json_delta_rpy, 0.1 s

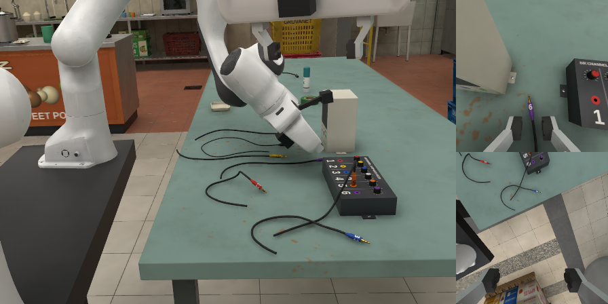R 527 -383 336, 11 9 -99, 87 -49 5, 80. L 657 75 46, 69 1 -72, 2 -100 0, 24. Camera 405 -872 407, 4 93 -36, 100 -6 -4

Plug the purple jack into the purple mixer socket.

{"left": {"position": {"x": 1.4, "y": 0.3, "z": -4.0}, "rotation": {"roll": 0.1, "pitch": -0.4, "yaw": 0.0}}}
